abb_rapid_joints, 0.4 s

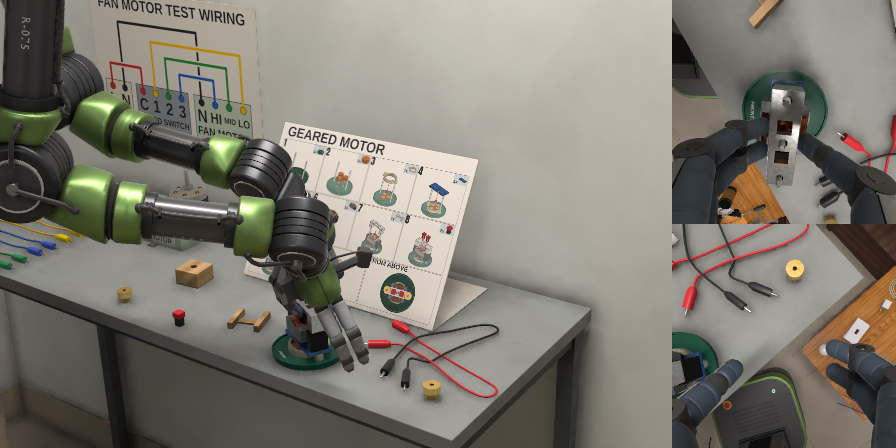R joints 29 -19 100 45 -80 58, 382 -287 104, 33 -7 -94, -21 -98 0, 72, tips 0 -45 145, 12 44 146, -12 44 146. L joints -52 10 71 -33 -58 -120, 410 -125 92, -3 1 -100, 100 -7 -3, 23, tips 0 20 145, 12 -20 147, -12 -20 147. Torso joints 832. Base. Camera -266 -1453 855, 44 81 -39, 87 -50 -4
T_ROB_R: MoveAbsJ [29.3,-19.2,99.9,44.5,-80.0,58.0], vmax, fine, tool0;
T_ROB_R: g_MoveTo 72.4;
T_ROB_R: Set_thumb [0.0,-45.1,145.0];
T_ROB_R: Set_index [11.5,44.3,146.3];
T_ROB_R: Set_middle [-11.5,44.4,146.3];
T_ROB_L: MoveAbsJ [-52.4,9.9,70.7,-33.4,-57.9,-119.7], vmax, fine, tool0;
T_ROB_L: g_MoveTo 23.2;
T_ROB_L: Set_thumb [0.0,19.8,145.1];
T_ROB_L: Set_index [11.5,-20.5,146.9];
T_ROB_L: Set_middle [-11.5,-20.5,146.9];
Set_torso [831.8];
Set_base [0.0,0.0,0.0];

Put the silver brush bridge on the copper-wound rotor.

T_ROB_R: MoveAbsJ [29.3,-19.3,100.0,44.5,-80.0,58.0], vmax, fine, tool0;
T_ROB_R: g_MoveTo 37.5;
T_ROB_R: Set_thumb [0.0,-25.7,145.1];
T_ROB_R: Set_index [11.5,25.5,146.3];
T_ROB_R: Set_middle [-11.5,25.6,146.3];
T_ROB_L: MoveAbsJ [-52.4,9.9,70.6,-33.5,-57.8,-119.6], vmax, fine, tool0;
T_ROB_L: g_MoveTo 31.5;
T_ROB_L: Set_thumb [0.0,25.0,145.1];
T_ROB_L: Set_index [11.5,-24.5,146.9];
T_ROB_L: Set_middle [-11.5,-24.5,146.9];
